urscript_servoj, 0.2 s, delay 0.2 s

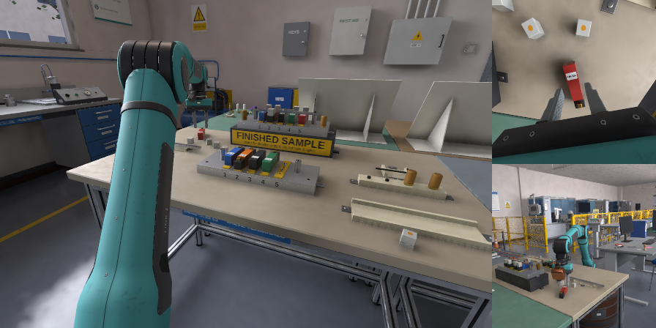R joints -26 35 60 0 84 -1, 904 403 859, 0 0 -100, -45 89 0, 40. Base. Camera 24 -192 1107, 85 35 -39, 38 -92 1
servoj([-0.4461, 0.6162, 1.0552, 0.0001, 1.4640, -0.0226])
rq_move(162)
set_base([0.000, 0.000, 0.0000])

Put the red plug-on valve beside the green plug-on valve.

servoj([-0.4469, 0.6195, 1.0999, -0.0004, 1.4174, -0.0390])
set_base([0.000, 0.000, 0.0002])
